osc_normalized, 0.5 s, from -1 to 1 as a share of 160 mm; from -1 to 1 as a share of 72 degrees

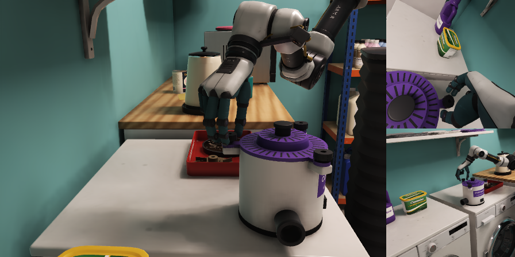R 558 -421 169, 0 0 -100, 95 -33 0, 38, tips 15 20 125, 24 73 126, 6 73 125, -10 39 65, -21 39 59. Base. Camera 1133 -267 354, -89 -35 -28, -36 93 -3

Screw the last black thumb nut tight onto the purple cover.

[-0.004, -0.003, 0.005, -0.003, 0.003, 0.724, 0.48, -0.003, 0.051, 0.000, 0.000, -0.051, 0.000, 0.000, -0.038, 0.000, 0.000, 0.006, 0.004, 0.000, 0.000, 0.000, 0.000, 0.000, 0.000]
